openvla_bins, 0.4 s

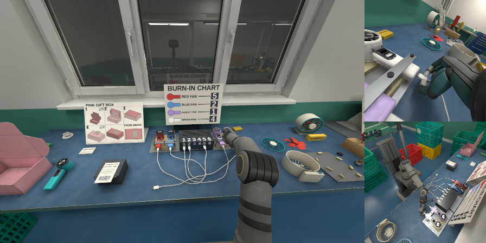R 355 173 811, 0 57 82, 100 -6 4, 2, tips 13 28 90, 15 48 91, 6 38 52. Base. Camera 617, 0 -85 -53

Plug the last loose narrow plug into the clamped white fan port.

128 128 128 128 128 128 0 129 131 126 129 126 126 128 128 128 128 128 128
